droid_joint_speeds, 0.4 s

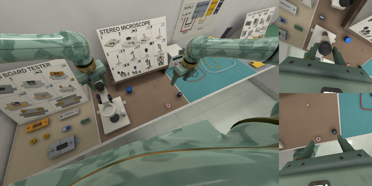R joints 95 71 -103 119 110 -93 68, 399 -338 177, 0 0 -100, 13 -99 0, 77. L joints 108 27 -108 105 121 -89 124, 451 96 229, 2 0 -100, 37 -93 1, 49. Torso joints 336. Base. Camera 133 -19 605, 50 -15 -85, -28 -96 0

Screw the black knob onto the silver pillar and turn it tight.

[0.00, 0.00, 0.00, 0.00, 0.00, 0.00, -0.01, 0.30, -0.20, 0.03, 0.25, -0.02, -0.01, -0.26, -1.52, 0.74, 0.000, 0.000, 0.000, 0.000]
